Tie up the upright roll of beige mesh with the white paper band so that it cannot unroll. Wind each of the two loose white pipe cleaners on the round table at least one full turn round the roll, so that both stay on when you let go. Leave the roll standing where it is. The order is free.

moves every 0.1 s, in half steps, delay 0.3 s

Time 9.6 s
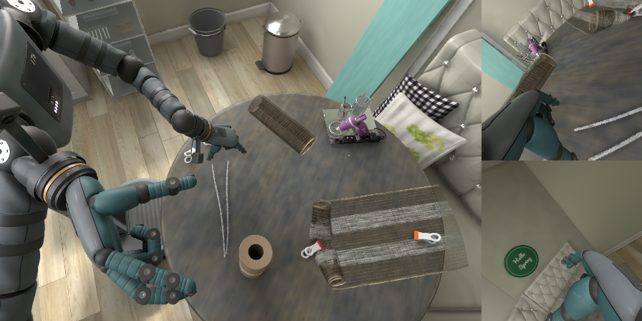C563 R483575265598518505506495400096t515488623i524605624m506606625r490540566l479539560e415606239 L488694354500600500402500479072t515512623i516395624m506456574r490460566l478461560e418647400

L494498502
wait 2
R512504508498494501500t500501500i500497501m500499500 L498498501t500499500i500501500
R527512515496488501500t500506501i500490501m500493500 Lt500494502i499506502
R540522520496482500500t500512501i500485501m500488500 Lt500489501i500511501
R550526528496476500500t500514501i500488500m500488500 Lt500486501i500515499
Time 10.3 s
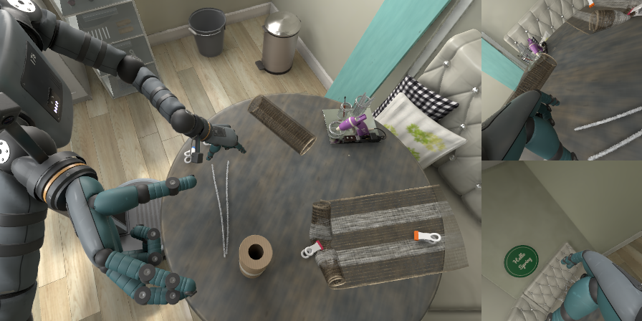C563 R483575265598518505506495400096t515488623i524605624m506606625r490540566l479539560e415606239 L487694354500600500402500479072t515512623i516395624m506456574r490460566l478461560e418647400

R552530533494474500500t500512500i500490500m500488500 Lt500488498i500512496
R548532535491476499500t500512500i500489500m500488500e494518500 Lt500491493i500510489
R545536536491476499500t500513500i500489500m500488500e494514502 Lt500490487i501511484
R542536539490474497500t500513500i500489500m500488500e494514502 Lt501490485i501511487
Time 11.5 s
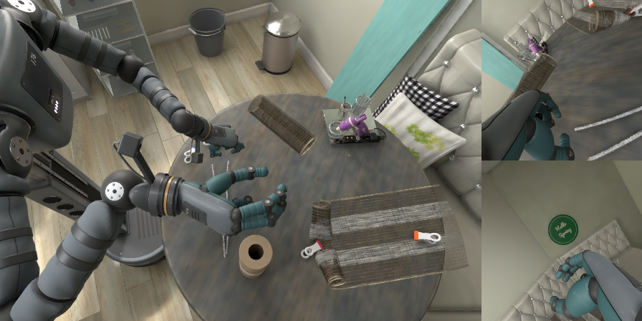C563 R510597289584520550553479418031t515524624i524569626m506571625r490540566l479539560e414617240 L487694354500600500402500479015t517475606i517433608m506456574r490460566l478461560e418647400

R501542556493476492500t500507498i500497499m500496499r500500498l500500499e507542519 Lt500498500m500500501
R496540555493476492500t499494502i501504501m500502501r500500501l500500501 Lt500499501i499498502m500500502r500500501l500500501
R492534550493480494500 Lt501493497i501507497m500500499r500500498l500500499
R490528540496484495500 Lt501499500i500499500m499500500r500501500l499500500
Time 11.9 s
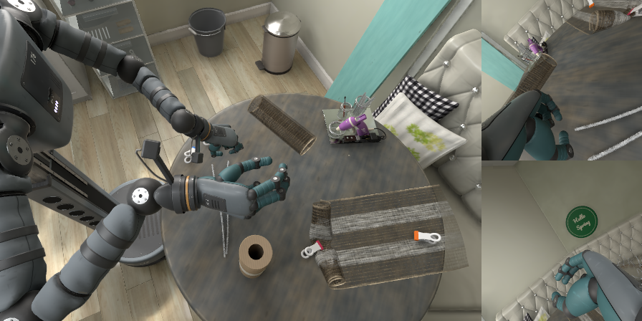C563 R513607301575520563566470431019t516531623i523564624m506566624r490540565l479539559e415622242 L487694354500600500402500479009t517472606i518440606m506457572r490460565l479461559e418647400

R491522532498488494500t500498500 Lt500500501m500500501l500500501
R492516523499492496500 Lt500502502m500500501r500500501l500500501
R494506513497494499500
hold
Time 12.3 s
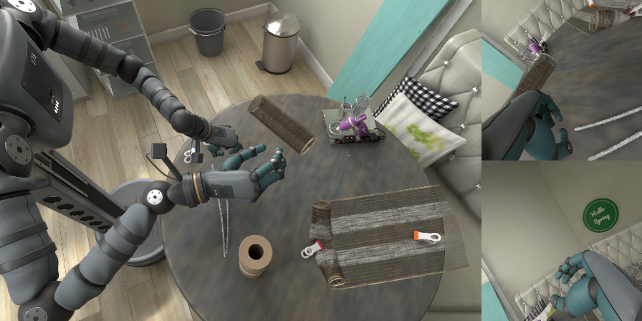C563 R512615313565520573574464444026t515526625i524567625m506567625r490540566l478539559e416630246 L487694354500600500402500479005t518468605i518441606m506457573r490460565l479461559e418647400

hold
hold
hold
hold
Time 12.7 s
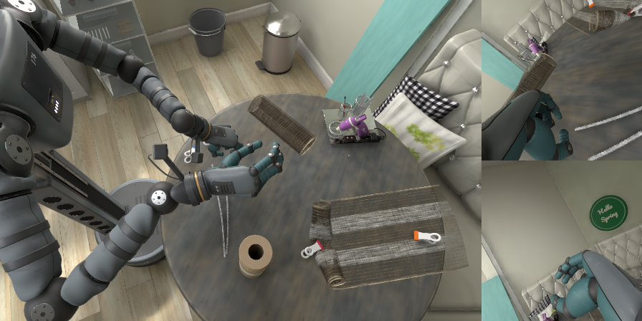C563 R511617316562520576576462448027t515526624i524568625m506568625r490540566l478539560e416632248 L487694354500600500402500479009t518470607i518436607m506457574r490460566l478461560e418647400

R494498502
hold
R496498500
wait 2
L497508497499502498500
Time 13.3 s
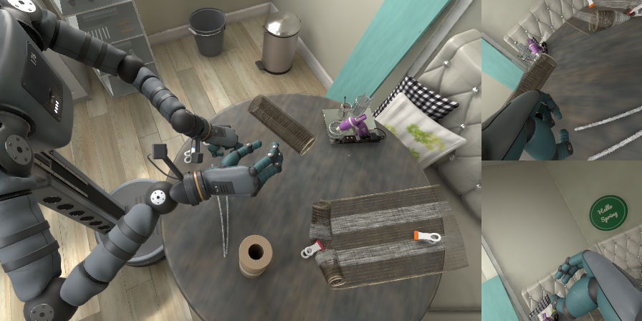C563 R511617316562520576576462448027t515526624i524568625m506568625r490540566l478539560e416632247 L487694354500600500402500479009t518470607i518436607m506457574r490460566l478461560e418647400

L496516491
L497526486500504500500
L498532484e507494486
L497532488498502501500e512488493
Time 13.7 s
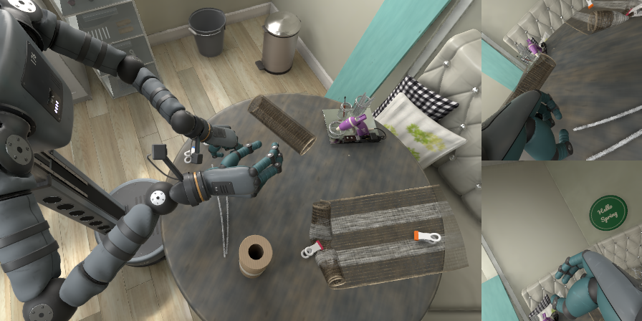C563 R511617315562520576576462448027t515526624i524568625m506568625r490540566l478539560e415632247 L487695353500600500402500480009t518470607i518436607m506457574r490460566l478461560e418647400

L500526496e512488497
R497498503 L498520501e508490499
L496514501e506494498
R496498501 L498506501e503496497
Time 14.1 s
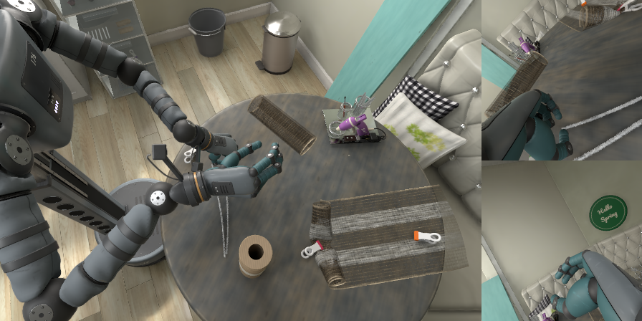C563 R511617315562520576576462448027t515526624i524568625m506568625r490540566l478539560e415632247 L487702350500600500402499482009t518470607i518436607m506457574r490460566l478461560e418647397

hold
hold
hold
L496500501
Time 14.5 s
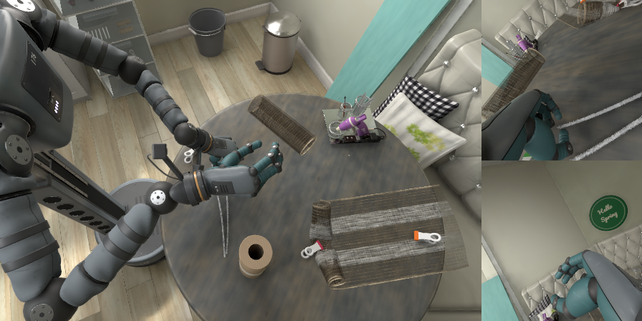C563 R511617316562520576576462448027t515526624i524568625m506568625r490540566l478539560e416632247 L487705350500600499402500482009t518470607i518436607m506457574r490460566l478461560e420645398

L496504501e506494498
L498506501e508492499
L499506503e508492499
L496506501e506492498
L497504503e506492498
L498504501e507492497
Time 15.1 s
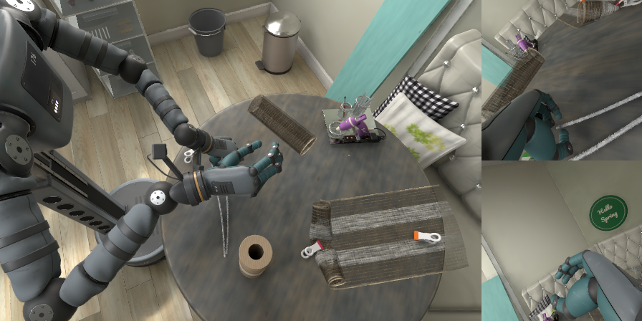C563 R511617316562520576576462448027t515526624i524568625m506568625r490540566l478539560e416632247 L487706350500600500402500482009t518470607i518436607m506457574r490460566l478461560e420645398

L498506501e507494495
L498506501e505496496
L496504501e502498495
L496506501
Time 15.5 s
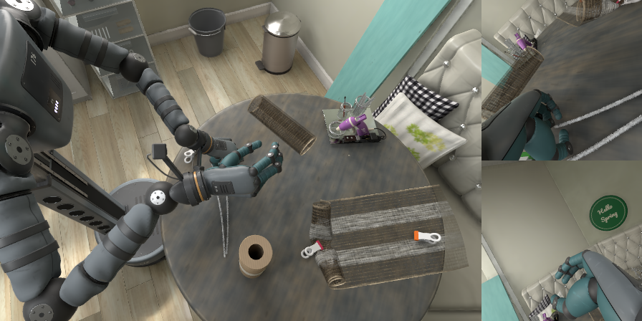C563 R511617316562520576576462448027t515526624i524568625m506568625r490540566l478539560e415632247 L487707350500600499402500482009t518470607i518436607m506457574r490460566l478461560e422643398

L496508501
L496510501
L496498501i499500501
L496498501
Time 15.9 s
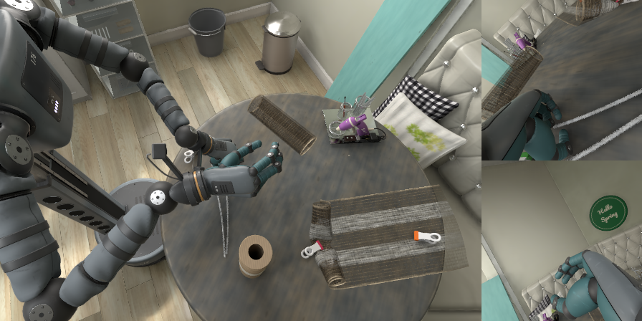C563 R511617316562520576576462448027t515526624i524568625m506568625r490540566l478539560e416632247 L488708350500600499402500482009t518470606i518436607m506457574r490460566l478461560e422643398

L499500503
hold
hold
hold
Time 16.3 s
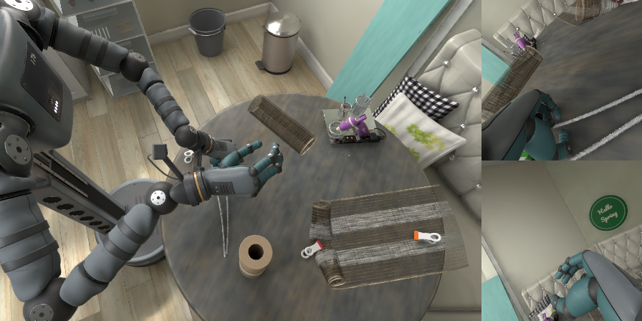C563 R511617315562520576576462448027t515526624i524568625m506568625r490540566l478539560e416632247 L488708350500600499402500482009t518470607i518436607m506457574r490460566l478461560e422643398

L496502501t500495500i501505501
L496504501
hold
Lt500498500i500505500
Li500505500
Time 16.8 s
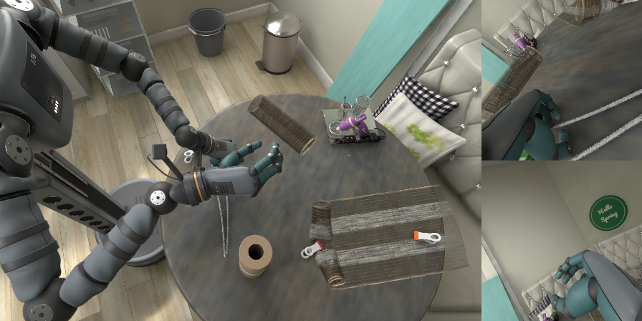C563 R511617315562520576576462448027t515526624i524568625m506568625r490540566l478539560e416632247 L488708350500600499402500482008t518470607i518437608m506457574r490460566l478461560e422643398

Lt500498500i500505500
Lt500498500i501504501
Lt500497500i501504501
Lt500497500i501504500
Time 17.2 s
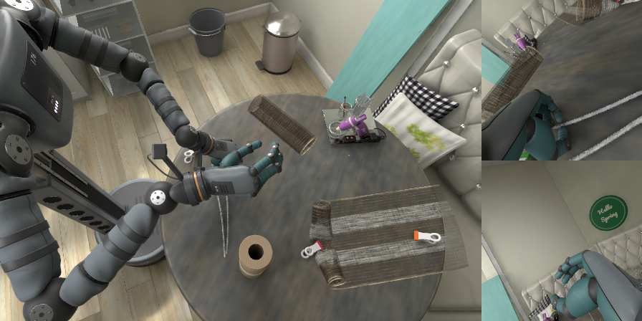C563 R511617316562520576576462448027t515526624i524568625m506568625r490540566l478539560e416632247 L488708350500600499402500482000t518465607i519443607m506457574r490460566l478461560e422643398

Lt500497500i500504500
L494506500t500495499i500505499
hold
L494506502t500498499i500502499
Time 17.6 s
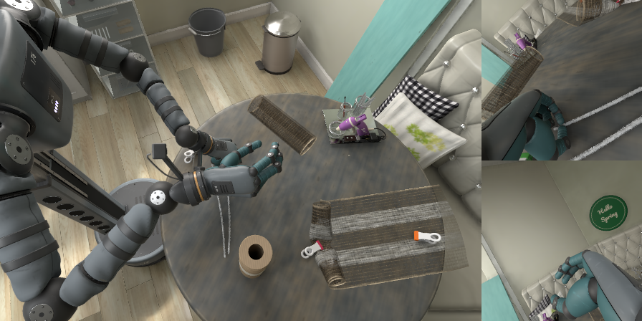C563 R511617316562520576576462448027t515526624i524568625m506568625r490540566l478539560e416632247 L488708350500600499402500482000t518463607i520447608m506457574r490460566l478461560e422643398

Lt501493496i502507496m500500498r500500498l501500498
Lt501489493i502511493m500500497r500500497l501500497
Lt501487492i502512492m500500497
Lm500500497r500500497l501500497
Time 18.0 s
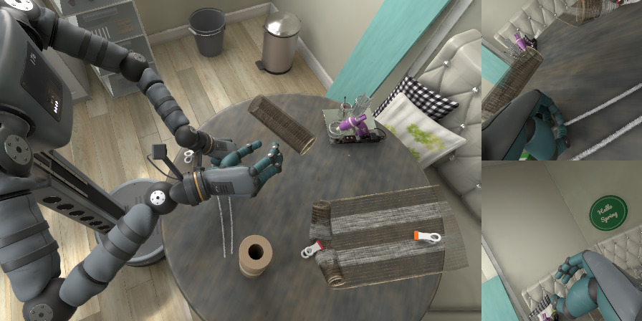C563 R511617315562520576576462448027t515526624i524568625m506568625r490540566l478539560e415632247 L488708350500600499402500482000t517462607i519447608m506457574r490460566l478461560e422643398

Lm500500497r500500497
Lm500500497l501500498
Lm500500497r500500497l500500498
Li502512493m500500497l500500498
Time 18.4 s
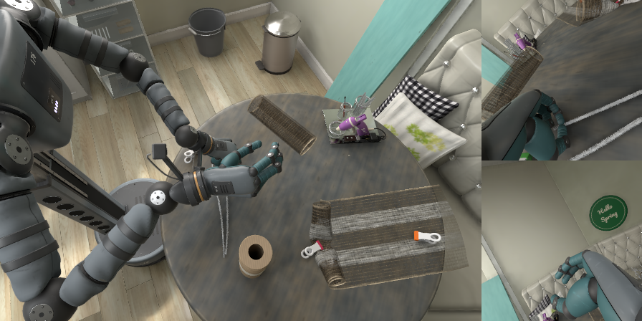C563 R511617315562520576576462448027t515526624i524568625m506568625r490540566l478539560e416632247 L488708350500600499402500482000t518462607i520448608m506457571r490460563l479461557e422643398

Lm500500497r500499497l500500498
R499492498499500503500 L495494504500502500500m500500497l500499498
R503482490497500508500 L498468505500504500500m500500497
R505470485493498516500 L506434504500510500500m500499498r499499498
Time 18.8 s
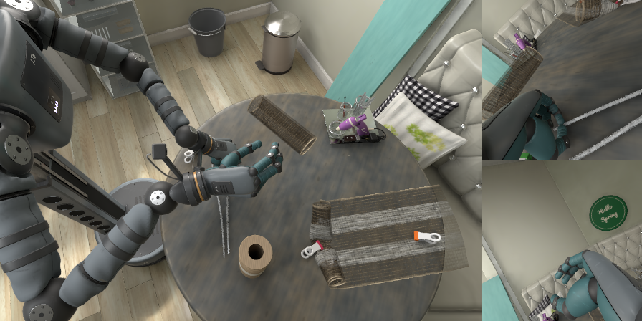C563 R511617315562520576576462448027t515526624i524568625m506568625r490540566l478539560e416632247 L488708349500600499402500482000t518462607i519448608m506457567r490460559l479461554e422643398

R509460479493498524500 L516406509499518503500l500499499
R511460474494500533500 L526394516496524501500m500499499r499499499e527446541
R509464475494500535500 L534398521496530500500m500499499r500498499l500499499
R504474483496500538500 L543404526493536499500l500499499
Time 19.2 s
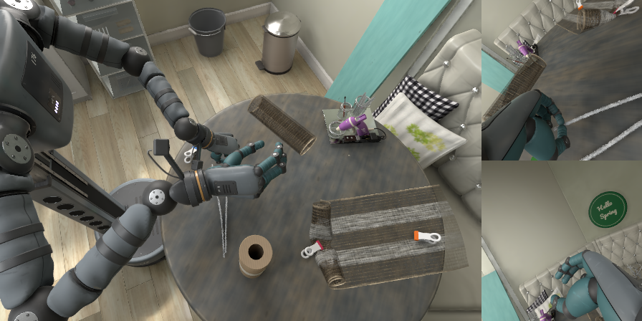C563 R512613313559528576580468450027t515526624i524568625m506568625r490540566l478539560e417623244 L489698350500600499401500488000t517462607i519448608m507456563r490459557l479460552e423641401

R501486497498498544500 L551410531491540495500
R497498514500496549500 L554414539491542488500
R492512529502494553500 L554424543490540485500
R486526540504494554500 L548434545490536480500
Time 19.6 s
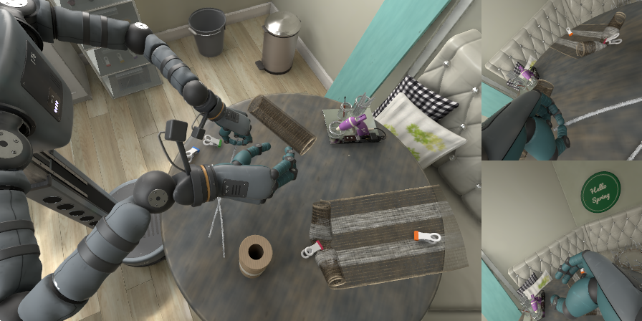C563 R515607308549546574586489450027t515526624i524568625m506568625r490540566l478539560e421608241 L498676355500600495401500512000t518462607i519448608m507455562r490457556l478458551e428629411

R482536546505496552500 L540446542491532478500
R481544549505496552500 L533454541493528477500
R478552554506494553500 L524460540495524476500
R476556559508492553500 L517464538497520475500
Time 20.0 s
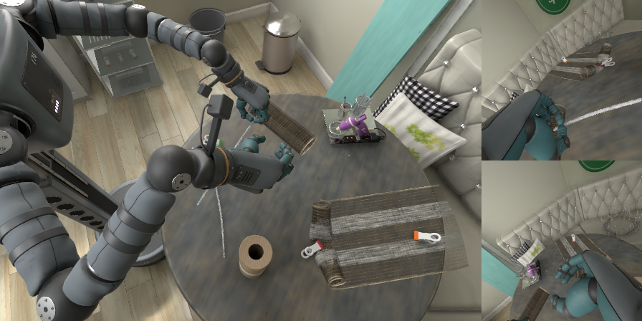C563 R512612314524559577585526454027t515526624i524568625m506568625r490540566l478539560e434612249 L510660364509599487409514540000t518462607i519448608m507455562r490457556l478458551e429621418

R476560563510492552500 L513468538497518475500
R475564566512492551500 L508470536497516475500
R474566569512492551500 L501472536499514475500
R470570570512490551500 L494470535500514472500
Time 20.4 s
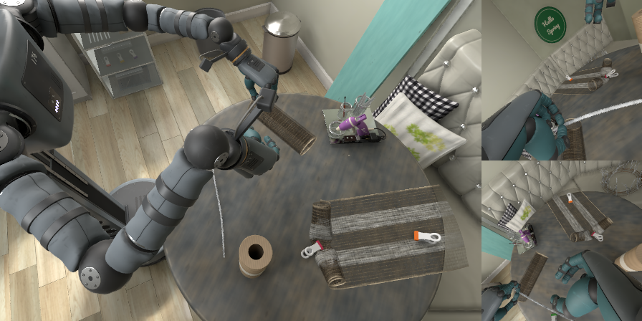C563 R507624327495558581569560460027t515526624i524568625m506568625r490540566l478539560e444614260 L517651372524595480422531554000t518462607i519448608m507455562r490457556l478458551e427620422

R469570573513488549500 L489470537502514471500
R471566572512488547500 L482468537502514471500
R472556565511490539500 L477466533503514469500
R475540551509492529500 L475470529503512471500
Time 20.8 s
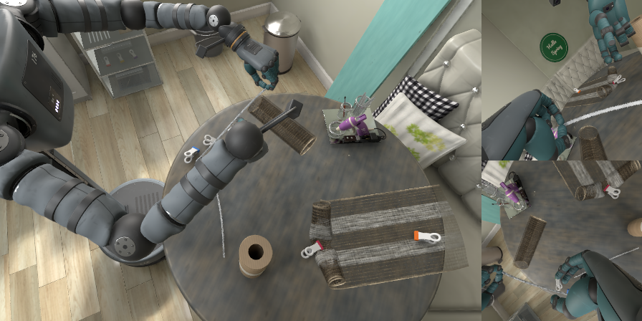C563 R500638342468543585542586472027t515526624i524568625m506568625r490540566l478539560e451620273 L518644380540588475436546561000t518462607i519448608m507455562r490457556l478458551e423622427

R480522532505496517500 L476476520503508475500
R489510515501498508500 L483482511502504484500e485506512
R493504505 L491492504501502493500
hold
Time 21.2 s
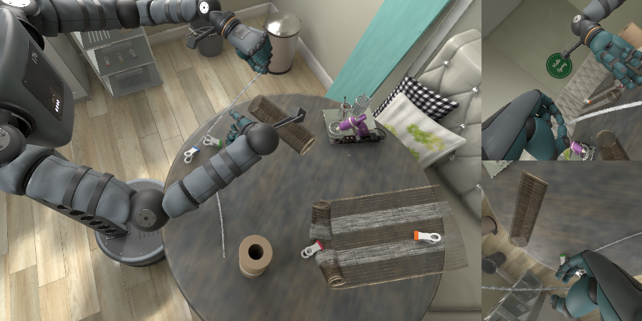C563 R495649356453525584518597481027t515526624i524568625m506568625r490540566l478539560e454625286 L515637387557578473454557567000t518462607i519448608m507455562r490457556l478458551e416626433

hold
hold
hold
hold
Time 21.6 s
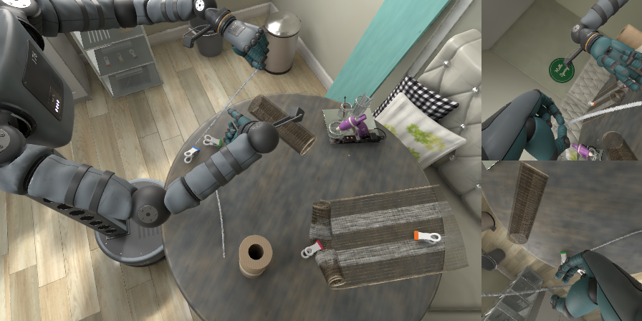C563 R494649357452524584516597482027t515526624i524568625m506568625r490540566l478539560e454626288 L514636388560575473458559569000t518462607i519448608m507455562r490457556l478458551e414627436

L497498497
L496498495
hold
hold
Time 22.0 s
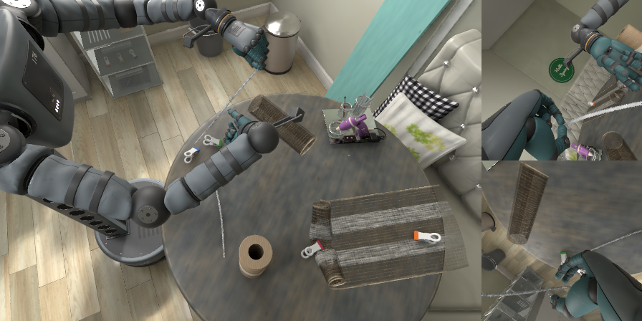C563 R494650357452524584516597482027t515526624i524568625m506568625r490540566l478539560e454626288 L514636388560575473458559569000t518462607i519448608m507455562r490457556l478458551e414627435

hold
hold
R496500510503502497500
R493502524505502491500
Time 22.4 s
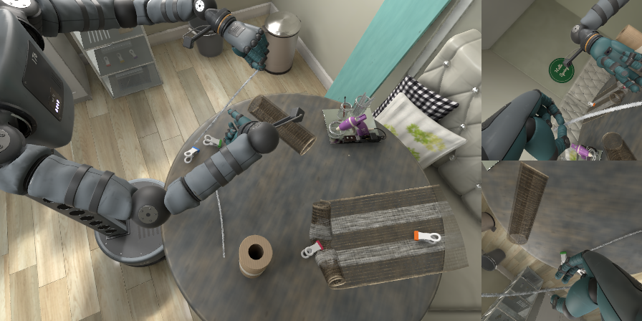C563 R494650357452524584516597482027t515526624i524568625m506568625r490540566l478539560e454626288 L514636387560575473458559569000t518462607i519448608m507455562r490457556l478458551e414627435

R489504537506504489500
R485504543508504488500
R481506540505502491500e496510506
R483506533
